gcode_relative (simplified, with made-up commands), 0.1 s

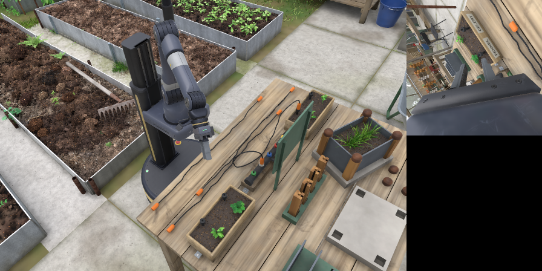R 506 -268 238, 57 -44 -70, -62 32 -71, 35. Base. Camera 1018 -818 1220, -45 48 -75, 77 63 -6

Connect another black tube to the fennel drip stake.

G91 G1 X-0.7 Y-19.7 Z-11.1 A-5.4 B4.7 C-0.1 S35.5
